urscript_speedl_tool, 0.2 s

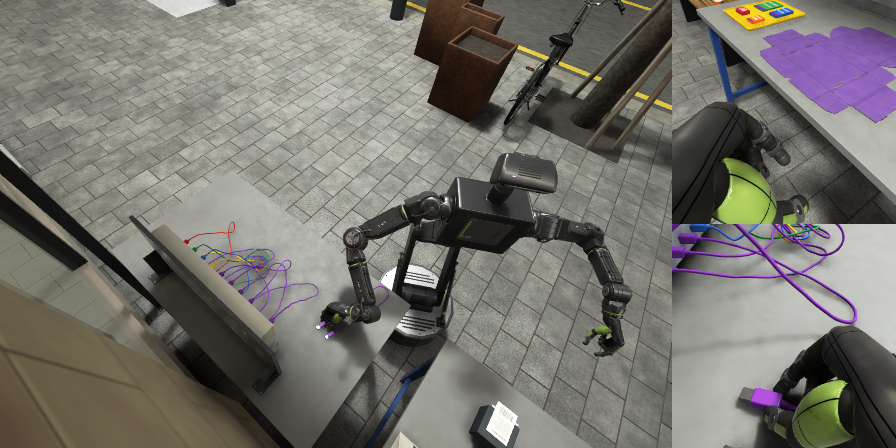R 53 1297 393, -48 80 -35, -58 1 81, 1, tips 16 36 124, 17 60 125, 7 44 67, -10 40 59, -21 40 53. L 1038 1130 272, -50 80 -32, -54 0 84, 18, tips 15 -24 124, 15 -70 125, 7 -43 74, -10 -41 66, -21 -39 59. Base. Camera 1310, 6 82 57, 100 -8 0

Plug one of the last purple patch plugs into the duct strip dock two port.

speedl(in_tool([0.028, 0.003, -0.039, 0.00, 0.00, 0.00]), a=5) # right
rq_move(255) # right
set_thumb([-0.001, -0.018, 0.014]) # right
set_index([-0.001, 0.012, 0.009]) # right
set_middle([0.000, 0.000, -0.009]) # right
set_ring([0.000, 0.002, -0.005]) # right
set_little([-0.003, 0.006, -0.004]) # right
speedl(in_tool([0.002, 0.000, 0.001, 0.00, 0.00, 0.00]), a=5) # left
rq_move(208) # left
set_thumb([0.000, 0.000, 0.000]) # left
set_index([0.000, 0.000, 0.000]) # left
set_middle([0.000, 0.000, 0.000]) # left
set_ring([0.000, 0.000, 0.000]) # left
set_little([0.000, 0.000, 0.000]) # left
set_base([0.000, 0.000, 0.00])
